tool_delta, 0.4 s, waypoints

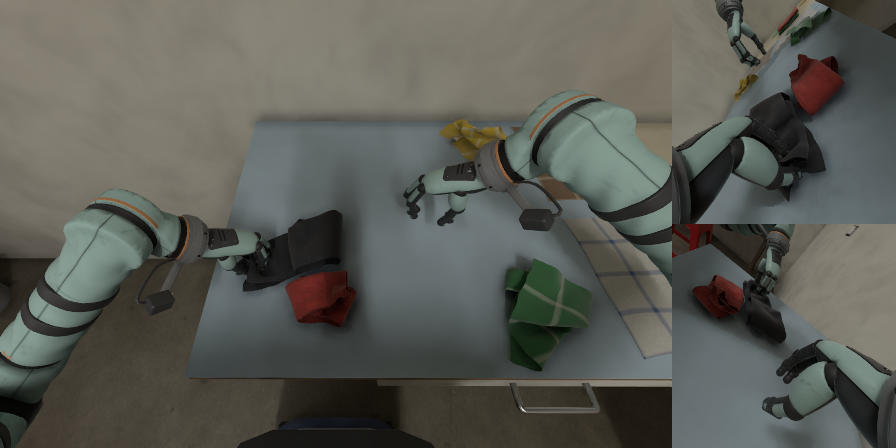R 150 357 268, 1 100 1, -91 0 42, 30, tips 12 18 105, 18 61 105, 3 61 105. L -140 426 212, 5 100 3, -88 6 -47, 9, tips 13 -26 105, 18 -48 105, 4 -49 105. Base. Head 0 38. Camera 567, 0 82 58, 100 0 0

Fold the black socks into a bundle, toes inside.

R500500500500500500501t500500500i500500500m500499500 L500498504500500500491t500498499i500507499m500507500 B500500500 E501500
